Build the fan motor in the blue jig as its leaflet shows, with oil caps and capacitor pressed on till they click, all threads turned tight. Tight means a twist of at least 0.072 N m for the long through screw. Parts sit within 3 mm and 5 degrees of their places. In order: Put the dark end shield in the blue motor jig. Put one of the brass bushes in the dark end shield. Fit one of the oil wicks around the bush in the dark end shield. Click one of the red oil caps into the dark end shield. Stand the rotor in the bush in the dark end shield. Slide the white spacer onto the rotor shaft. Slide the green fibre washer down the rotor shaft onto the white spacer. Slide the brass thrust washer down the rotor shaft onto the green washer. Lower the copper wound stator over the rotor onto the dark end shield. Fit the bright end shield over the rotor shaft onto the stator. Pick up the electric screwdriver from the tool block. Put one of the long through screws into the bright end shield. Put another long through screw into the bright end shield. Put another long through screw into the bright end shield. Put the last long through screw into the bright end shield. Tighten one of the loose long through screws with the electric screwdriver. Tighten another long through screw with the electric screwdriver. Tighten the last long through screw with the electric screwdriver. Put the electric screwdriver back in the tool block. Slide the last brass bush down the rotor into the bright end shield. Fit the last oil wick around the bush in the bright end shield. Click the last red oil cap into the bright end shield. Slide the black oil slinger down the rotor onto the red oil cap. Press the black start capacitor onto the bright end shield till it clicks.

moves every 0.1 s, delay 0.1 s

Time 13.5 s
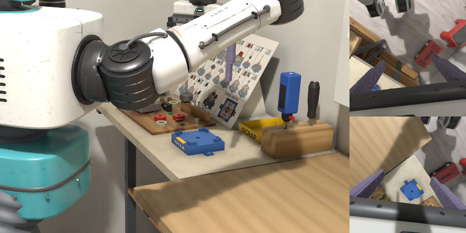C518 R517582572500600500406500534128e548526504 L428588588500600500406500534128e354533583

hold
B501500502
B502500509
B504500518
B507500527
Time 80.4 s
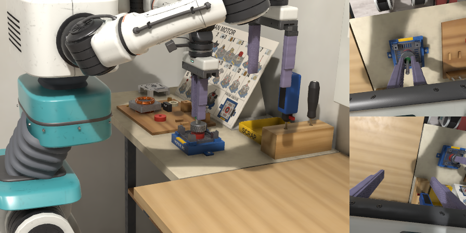C518 R558582572500600500458500591128e531526503 L520622618501600500457501590018e474548678

hold
hold
hold
hold
L500490500
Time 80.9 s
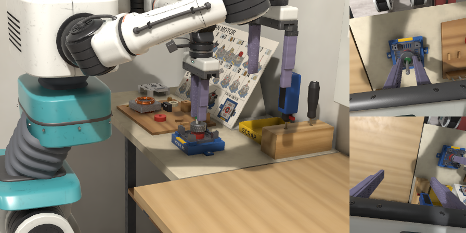C518 R558582572500600500458500591128e531526503 L520622618500600500457499590028e474549678

L500478500
L500465500
L500456500e496475499
L499451502
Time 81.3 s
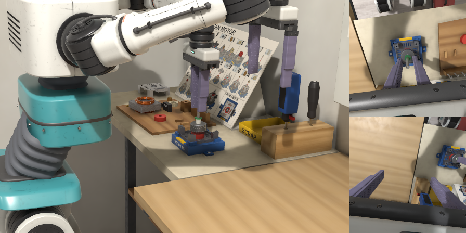C518 R558582572500600500458500591128e531526503 L520613618500600500457500590028e474544678

L496453505500500500495
L487473519500499500500
L478495533500498500500
L473510540499498501500
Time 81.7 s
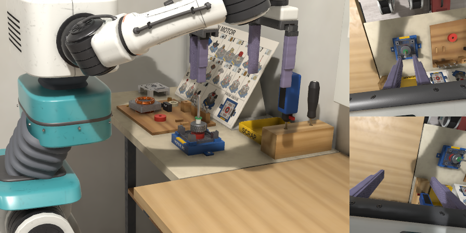C518 R558582572500600500458500591128e531526503 L518596620501600500457500590028e469535680

L472515541500498501500
L473517540501497501500
L473516540501497501500e462508527
L472516540500497501500
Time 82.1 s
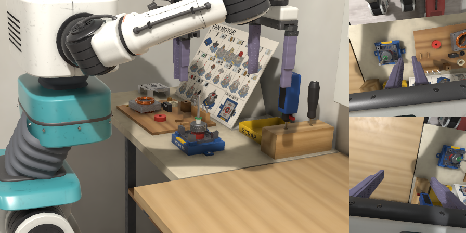C518 R558582572500600500458500591128e531526503 L507600638501600500454501589023e454540695

L472516541
L472517540500498501500
L473516540501497501500
L473516540501497500500
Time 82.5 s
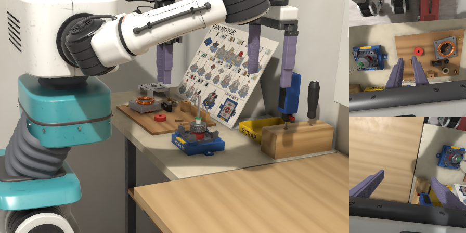C518 R558582572500600500458500591128e531526503 L493608658500600499451501587023e435545706

L473516540500498500500
L472516540500498501500
L472515541501497501500
L472516540501497501500
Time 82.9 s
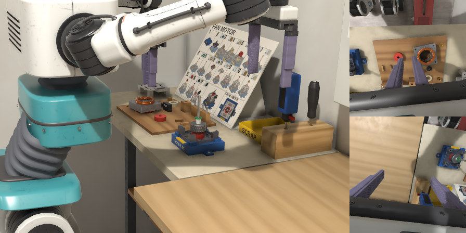C518 R558582572500600500458500591128e531526503 L481615676501600499447501585023e414551710

L473516540501498500500
L474516539501497500500
L476516536
L483517525
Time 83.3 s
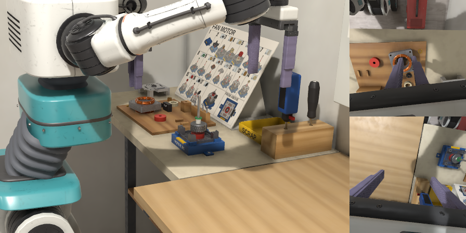C518 R558582572500600500458500591128e531526503 L469622694500600500444500583023e395554708

L491517513500499500500
L497510505
hold
L500500500
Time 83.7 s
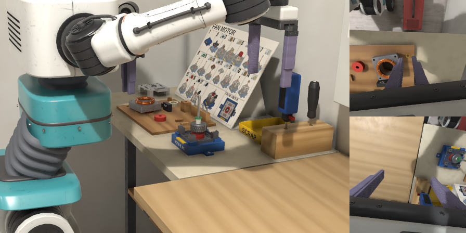C518 R558582572500600500458500591128e531526503 L464628701500600499443501582023e389555707

hold
L500501500
L500507500
L500514500
L500520500
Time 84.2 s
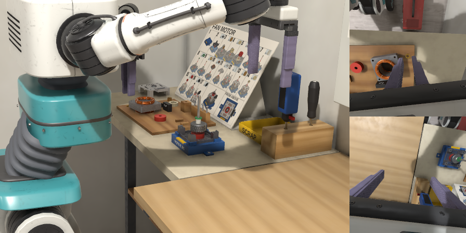C518 R558582572500600500458500591128e531526503 L464630701500600500443500582023e389555707

L500523500
L500519500
L500512500
L500505500
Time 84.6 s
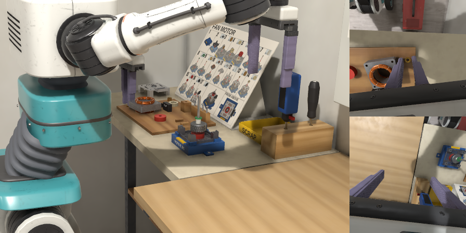C518 R558582572500600500458500591128e531526503 L464639701500600500443500582023e391557707

L500501500
hold
L500500500500500500477
hold
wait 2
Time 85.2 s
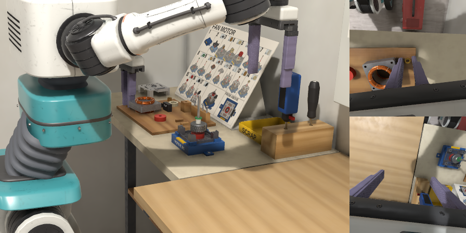C518 R558582572500600500458500591128e531526503 L464640701500600500443500582023e391557707

hold
hold
hold
hold
L500490500
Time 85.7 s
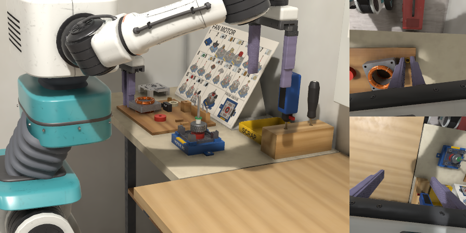C518 R558582572500600500458500591128e531526503 L464640701500600500443500582014e391557707

L501478498
L506468491
Re500500500 L512463483e513492503
L519468472500502501500
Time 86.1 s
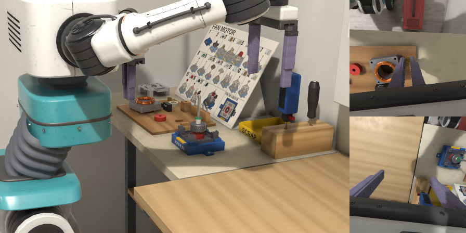C518 R558582572500600500458500591128e531526503 L465634700501600500442500582014e391556707

L525477464500503501500
L528485459500503500500
L529488458499503500500
L529489458499503500500
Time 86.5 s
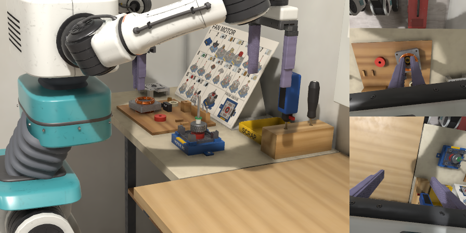C518 R558582572500600500458500591128e531526503 L475620684500600501445499584014e405552710

L529489458e548491497
L529488458500502499500e548487493
L528488458500503499500
L528489458499503500500
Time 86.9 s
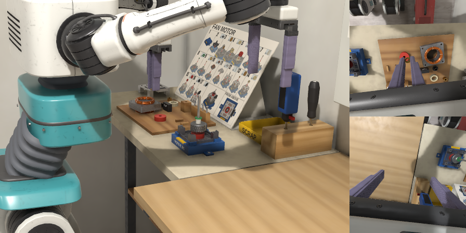C518 R558582572500600500458500591128e531526503 L488615666500600501448499586014e427548708

L529489458499503500500
L529489458499503499500
L529488458499502499500
L529488459500502499500e541489472
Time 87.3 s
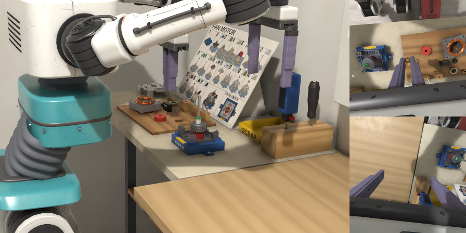C518 R558582572500600500458500591128e531526503 L500610647499600500452499588014e448545700

L529488459500503499500e539490469
L528488459499503499500e535492468
L526490461499502499500e531493467
L521492469500502499500
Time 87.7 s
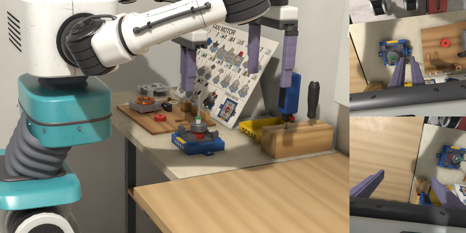C518 R558582572500600500458500591128e531526503 L513605629499600500456500590014e465540686

L515494479
L508496489
hold
hold
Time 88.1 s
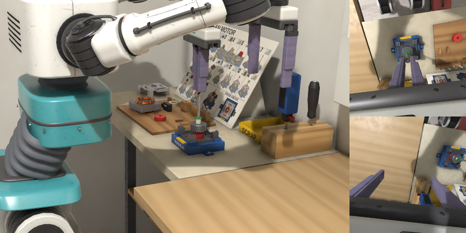C518 R558582572500600500458500591128e531526503 L520602618500600501457499590014e473539677

hold
L501505501
L501510502
L501512501
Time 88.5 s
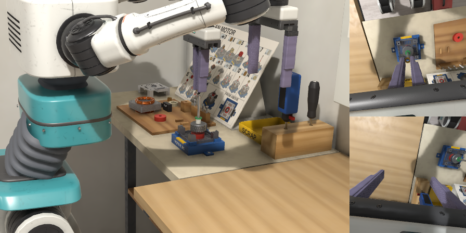C518 R558582572500600500458500591128e531526503 L520603618500600500457500590014e473539677

L500512500
L500517500
L500523500
L500527500
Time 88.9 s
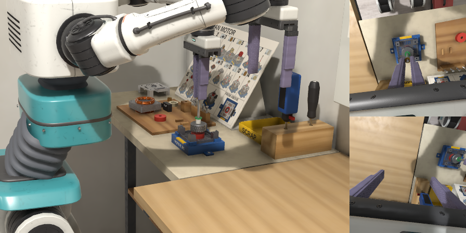C518 R558582572500600500458500591128e531526503 L520609619500600500457500590014e473542677

L500527500
L500521500
L500513500
L500506500
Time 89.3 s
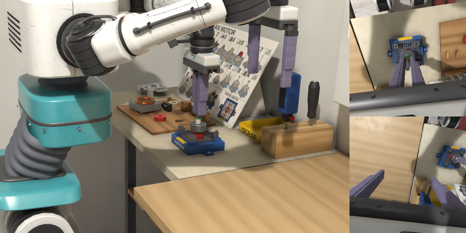C518 R558582572500600500458500591128e531526503 L520620619500600500457500590014e474548678

hold
hold
L500501500500500500510
hold
hold
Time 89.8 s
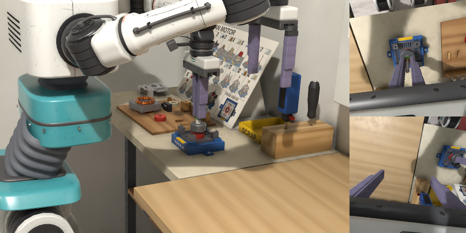C518 R558582572500600500458500591128e531526503 L520621619500600500457500590014e474549678

hold
hold
hold
L500489500
L500477500
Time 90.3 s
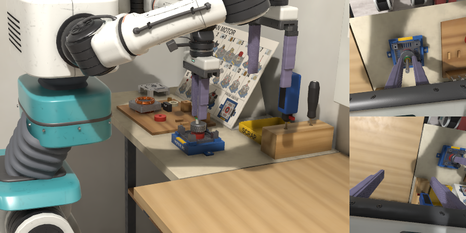C518 R558582572500600500458500591128e531526503 L520622619500600500457500590024e474549678

L500464500
L500454501
L499449503
L495454508500500501540e492475502
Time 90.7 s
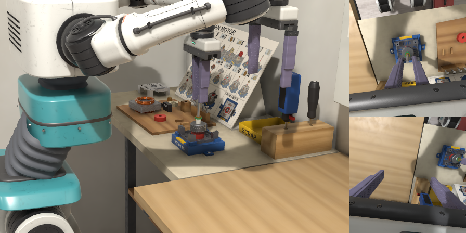C518 R558582572500600500458500591128e531526503 L520607619501600500457500590024e473542678

L487478522500499501540
L479503536500497500540
L475517543500496500540
L475520543500496501540
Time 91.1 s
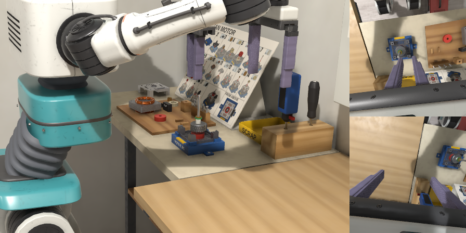C518 R558582572500600500458500591128e531526503 L515596628501600500456500590024e466536685

L475521542500497501540
L475520542500497501535
L475520542500497501500e460511524
L475520542501496500500e458510521
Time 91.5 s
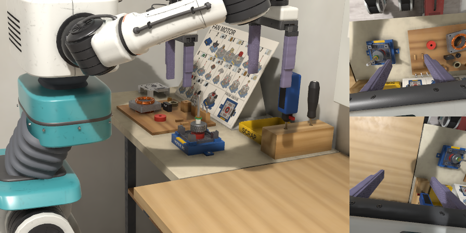C518 R558582572500600500458500591128e531526503 L504605647500600499451501587096e449543699

L475520542501496500500e457512518
L475520542500497501500e457510514
L475520542500497501500
L475519542501497500500
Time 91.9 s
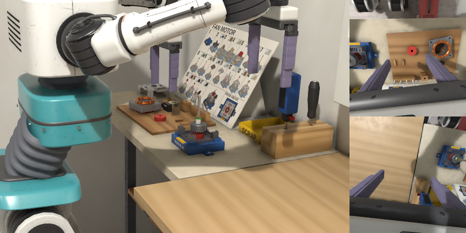C518 R558582572500600500458500591128e531526503 L493614666500600499446501584095e430548708

L475519542501497500500
L477519539500496500500
L482515532
L487511522501498501500
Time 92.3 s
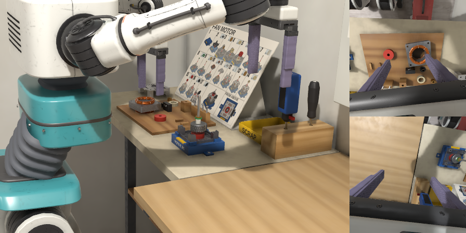C518 R558582572500600500458500591128e531526503 L483622682501600500443501582095e411553710

L493505511
hold
hold
L501500500
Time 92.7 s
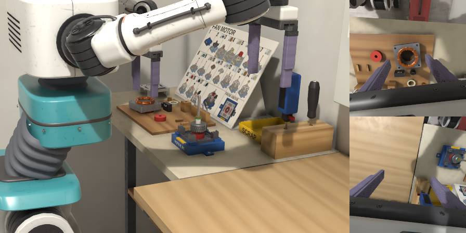C518 R558582572500600500458500591128e531526503 L479626690500600500441500581095e406554710

L501501500
L500508500
L500517500500501500500
L500525500
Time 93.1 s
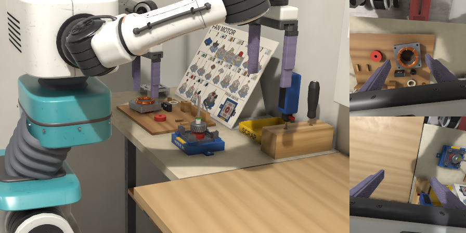C518 R558582572500600500458500591128e531526503 L479627690500600500441500580095e407554710

L500529499
L500523500
L500514500
L499506500
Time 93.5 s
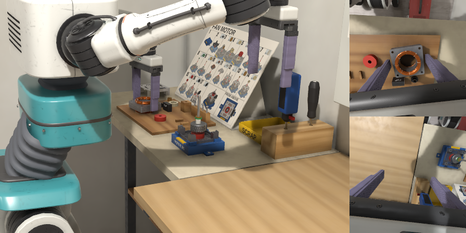C518 R558582572500600500458500591128e531526503 L479638690500600500441500581095e408557710

L500502500
hold
L500500500500500500460
L500500500500500500460
L500500500500500500460
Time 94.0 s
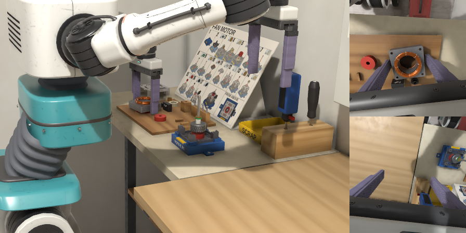C518 R558582572500600500458500591128e531526503 L479639690500600500441500581095e408557710

hold
L500500500500500500460
L500500500500500500490
L500500500500500500490
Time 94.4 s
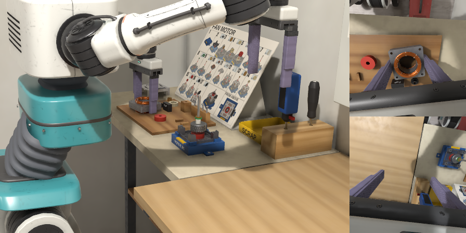C518 R558582572500600500458500591128e531526503 L479639690500600500441500581080e408557710

L500500500500500500490
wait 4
L500491499
L501482497
L505476493e505491501
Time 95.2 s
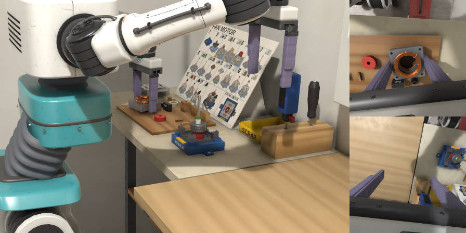C518 R558582572500600500458500591128e531526503 L479638690500600500441500581080e408557710

L509475486
L514478478500502500500
L517481471500503500500
L522480464500504500500
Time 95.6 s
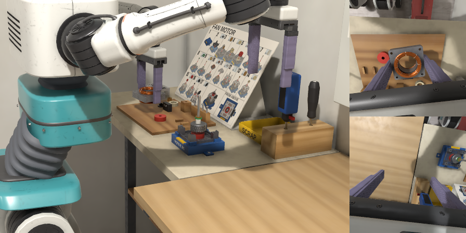C518 R558582572500600500458500591128e531526503 L483628682500600500443500582080e412554710

L525478458500504500500
L526477456500504499500e545488491
L526477456499504499500e544486488
L525477456499504500500e544487485
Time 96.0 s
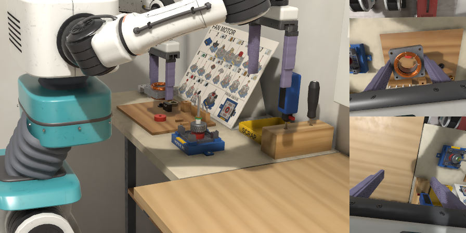C518 R558582572500600500458500591128e531526503 L494619664500600501448499585080e430551708

L526478456500504500500e544489482
L526478457500504499500e542487478
L526477456499504499500
L525477456499504500500
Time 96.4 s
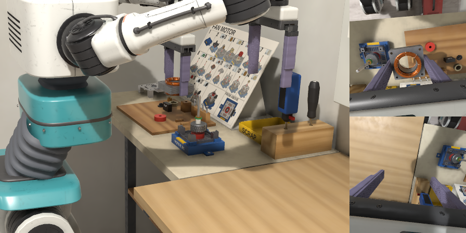C518 R558582572500600500458500591128e531526503 L505610645500600500453500588080e450545699

L525478457500503500500
L526478458500504499500
L524480460500504499500
L517491470
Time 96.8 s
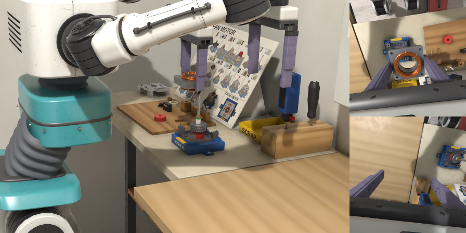C518 R558582572500600500458500591128e531526503 L516601626499600500458499591080e467540685

L510503482499501499500
L504505493
hold
hold
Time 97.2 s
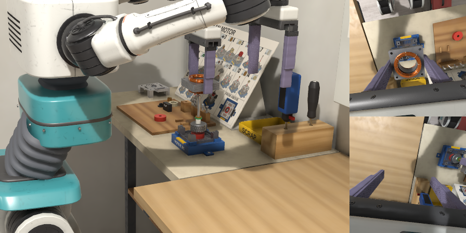C518 R558582572500600500458500591128e531526503 L520601619500600500460500591080e473540677

L500498500
L500500500
L500508500
L499516500
L499522500
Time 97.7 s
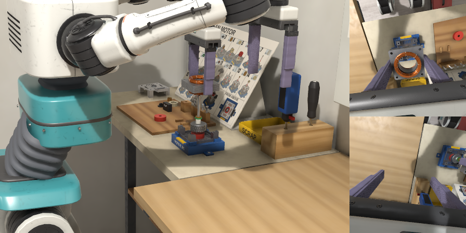C518 R558582572500600500458500591128e531526503 L520603619500600500460500591080e473541677

L500525500
L499527500e502511500
L499525500e501511501
L499523500e502510499
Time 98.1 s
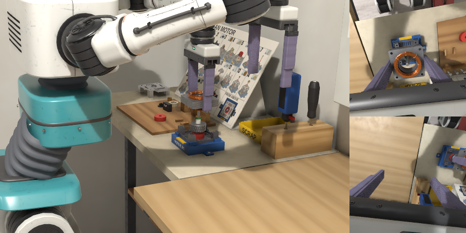C518 R558582572500600500458500591128e531526503 L520615619500600500459500591080e474546678

L499521500
L500515500
L500511499
L500512500
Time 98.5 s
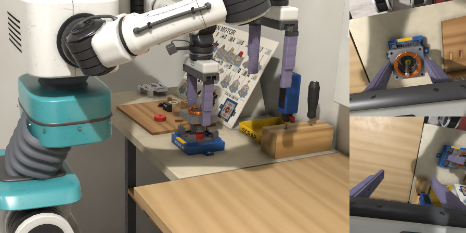C518 R558582572500600500458500591128e531526503 L520625619500600500460500591080e474551678

L500514500
L500512500
L500509500
hold
